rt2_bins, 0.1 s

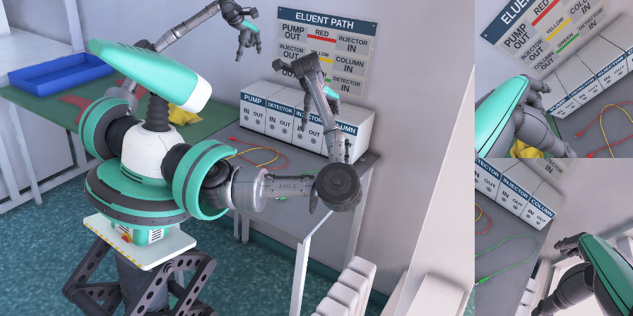R 454 -258 1131, 0 0 -100, 100 0 0, 96, tips 15 -12 123, 21 106 124, 4 106 125, -13 107 122, -28 104 102. L 601 115 1210, 0 0 -100, -100 0 0, 72, tips 15 12 123, 15 -106 124, 6 -44 74, -10 -40 66, -21 -39 60. Base. Camera -542 -800 1677, 65 55 -52, 65 -76 2

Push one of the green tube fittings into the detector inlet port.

0 128 128 128 128 128 128 0 128 128 128 128 128 128 128 128 128 128 128 128 128 128 128 128 128 128 128 128 128 64 128 128 128 128 128 128 128 128 128 128 128 128 128 128 128 128 124 117
